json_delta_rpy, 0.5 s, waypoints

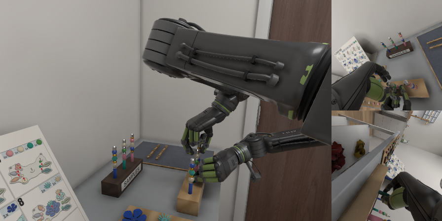R 482 248 69, 46 81 -37, -87 50 1, 0, tips 16 36 124, 17 56 126, 7 45 63, -10 43 56, -22 42 51. L 484 248 156, 0 0 -100, -10 -100 0, 20, tips 15 -29 124, 24 -64 126, 7 -65 125, -10 -41 66, -21 -39 59. Base. Camera -65 479 404, 95 -22 -21, -22 -97 3

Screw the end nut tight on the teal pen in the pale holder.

{"right": {"position": {"x": 0.0, "y": -0.5, "z": -0.2}, "rotation": {"roll": -0.1, "pitch": 0.0, "yaw": 0.0}, "thumb": {"thumb_x": 1.5, "thumb_y": 13.5, "thumb_z": -4.2}, "index": {"index_x": 1.4, "index_y": -14.3, "index_z": -5.3}, "middle": {"middle_x": 0.0, "middle_y": 0.0, "middle_z": -0.1}, "ring": {"ring_x": 0.2, "ring_y": -0.2, "ring_z": 0.0}, "little": {"little_x": 0.4, "little_y": 0.0, "little_z": 0.1}}, "left": {"position": {"x": 1.4, "y": -0.1, "z": 0.5}, "rotation": {"roll": 0.4, "pitch": 0.2, "yaw": 35.2}, "thumb": {"thumb_x": 0.1, "thumb_y": -0.1, "thumb_z": 0.0}, "index": {"index_x": 0.2, "index_y": -0.2, "index_z": -0.5}, "middle": {"middle_x": 0.0, "middle_y": -0.1, "middle_z": 0.0}, "ring": {"ring_x": 0.0, "ring_y": 0.1, "ring_z": -0.1}, "little": {"little_x": 0.5, "little_y": -0.1, "little_z": -0.4}}, "base": {"forward": 0.1, "left": -0.2, "turn_left": 0.0}}
